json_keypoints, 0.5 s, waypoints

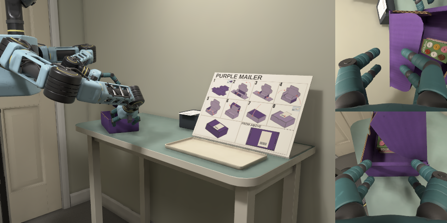R 460 -84 862, -6 83 -56, 100 7 0, 70, tips 18 -43 131, 19 44 131, -19 43 131, -19 -43 131. L 438 26 993, 88 6 -47, -47 -3 -88, 37, tips 18 26 131, 19 -28 131, -19 -28 131, -19 26 131. Base. Camera 266 -1377 1126, 29 94 -17, 96 -29 0
{"right": {"points": [467.8, -183.6, 928.7, 415.4, -87.4, 862.2, 505.1, -80.9, 861.8], "thumb": [18.5, -42.5, 131.4], "index": [18.6, 43.6, 130.8], "middle": [-18.6, 42.9, 130.8], "ring": [-18.6, -42.6, 131.1]}, "left": {"points": [332.5, 19.0, 1049.2, 424.7, 25.4, 967.5, 451.5, 27.2, 1017.8], "thumb": [18.2, 25.6, 130.8], "index": [18.6, -27.7, 131.0], "middle": [-18.6, -28.1, 131.1], "ring": [-18.6, 25.5, 130.7]}, "base": [0.0, 0.0, 0.000]}

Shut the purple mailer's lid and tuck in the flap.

{"right": {"points": [468.0, -182.6, 920.7, 412.1, -87.9, 852.1, 509.7, -80.7, 852.3], "thumb": [16.6, -45.8, 130.6], "index": [18.6, 47.3, 131.8], "middle": [-18.6, 43.3, 130.6], "ring": [-18.6, -42.2, 130.9]}, "left": {"points": [361.9, 20.6, 1038.7, 410.0, 24.3, 924.4, 459.5, 27.6, 962.6], "thumb": [18.2, 31.3, 131.2], "index": [18.6, -27.9, 131.1], "middle": [-18.6, -28.4, 131.2], "ring": [-18.6, 31.5, 131.2]}, "base": [0.0, 0.6, -0.001]}
